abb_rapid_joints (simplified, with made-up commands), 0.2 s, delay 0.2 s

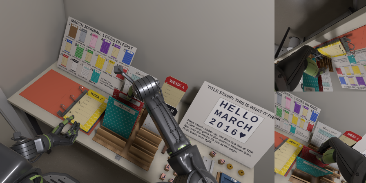R joints 78 55 -72 112 67 -72 64, 497 -176 229, -11 27 -96, 99 -1 -11, 0, tips 15 40 124, 24 53 126, 6 53 125, -10 40 65, -21 39 59. L joints -15 8 -54 125 138 62 62, 344 -7 94, 100 -4 6, -5 34 94, 32, tips 15 -23 125, 23 -70 126, 6 -70 125, -10 -41 61, -22 -40 55. Torso joints 461. Base. Camera 63 -296 824, 62 13 -77, 42 -89 19
T_ROB_R: MoveAbsJ [77.6,55.0,-71.8,112.4,67.5,-72.1,63.6], v10, fine, tool0;
T_ROB_R: g_MoveTo 0.0;
T_ROB_R: Set_thumb [15.0,40.5,124.3];
T_ROB_R: Set_index [23.6,53.1,125.7];
T_ROB_R: Set_middle [6.0,53.3,124.9];
T_ROB_R: Set_ring [-9.7,40.4,65.5];
T_ROB_R: Set_little [-21.4,39.1,58.9];
T_ROB_L: MoveAbsJ [-14.6,7.8,-54.3,125.5,137.6,61.7,61.7], v10, fine, tool0;
T_ROB_L: g_MoveTo 32.0;
T_ROB_L: Set_thumb [15.0,-23.0,124.6];
T_ROB_L: Set_index [22.9,-69.5,125.6];
T_ROB_L: Set_middle [6.3,-70.4,125.1];
T_ROB_L: Set_ring [-9.7,-41.1,60.8];
T_ROB_L: Set_little [-21.8,-39.7,55.0];
Set_torso [460.6];
Set_base [0.0,0.0,0.0];

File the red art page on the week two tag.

T_ROB_R: MoveAbsJ [86.2,52.8,-70.8,108.0,74.7,-77.6,61.0], v300, fine, tool0;
T_ROB_R: Set_thumb [19.9,75.5,104.9];
T_ROB_R: Set_index [18.7,33.9,116.4];
T_ROB_R: Set_middle [4.5,36.1,115.8];
T_ROB_R: Set_ring [-9.6,40.3,60.2];
T_ROB_R: Set_little [-19.9,39.1,54.7];
T_ROB_L: MoveAbsJ [-15.0,6.8,-57.9,121.5,116.7,56.6,66.9], v80, fine, tool0;
T_ROB_L: g_MoveTo 31.6;
T_ROB_L: Set_thumb [15.3,-23.5,124.9];
T_ROB_L: Set_index [23.3,-69.7,125.8];
T_ROB_L: Set_middle [6.3,-70.5,125.4];
T_ROB_L: Set_ring [-9.6,-40.6,63.6];
T_ROB_L: Set_little [-21.8,-39.7,57.4];
Set_torso [456.3];
Set_base [0.1,0.0,0.0];
